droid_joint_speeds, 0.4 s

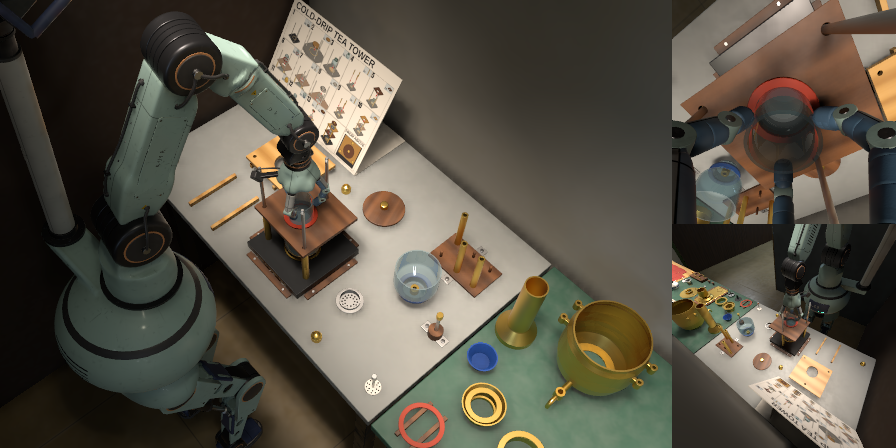R joints 12 15 131 3 27 -38, 338 -73 930, 0 0 -100, 92 40 0, 56, tips 0 -36 146, 31 18 146, -31 17 146. Torso joints 290. Base. Camera -285 -796 2256, 40 39 -83, 70 -71 1

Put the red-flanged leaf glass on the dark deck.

[0.00, -0.09, -0.02, -0.01, 0.11, 0.01, 0.47, 0.000, -0.043, 0.003, 0.039, 0.023, 0.003, -0.042, 0.025, 0.003, 0.000, 0.000, 0.000, 0.000]
